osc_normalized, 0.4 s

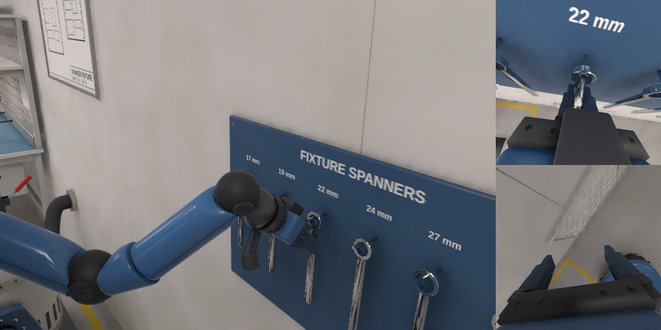R 521 -216 896, 39 0 -92, -65 -71 -27, 94. L 688 -191 1314, 75 0 -66, 0 -100 0, 17. Camera 154 -706 1732, 57 75 -33, 80 -60 0

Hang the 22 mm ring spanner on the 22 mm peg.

[-0.001, 0.000, 0.000, 0.000, 0.000, 0.000, -1.00, 0.016, -0.002, -0.041, 0.000, 0.000, 0.000, 0.99]
